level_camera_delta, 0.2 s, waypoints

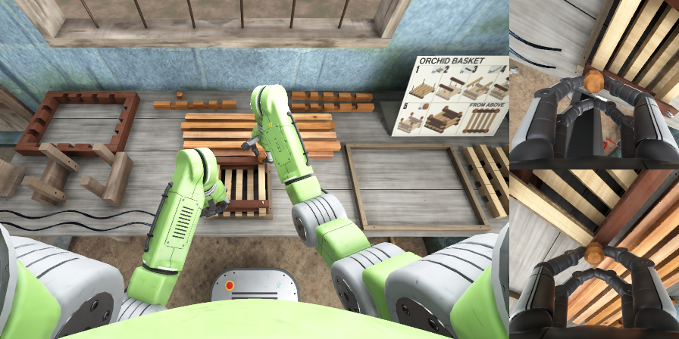R 37 698 428, 0 100 0, -63 0 77, 21, tips 18 -18 146, 18 19 146, -18 5 141, -18 -5 141. L -125 698 242, 0 100 0, 91 0 42, 21, tips 19 18 146, 18 -19 147, -18 -5 142, -18 6 142. Base. Head 0 62. Camera 1606, 0 88 47, 100 0 0

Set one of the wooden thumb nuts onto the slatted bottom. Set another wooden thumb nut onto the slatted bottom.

R502501493500555500485t500524489i500467483m500482490r500517490 L492500498500555500485t500480492i498531486m500513493r500487493 B500501500 E500495
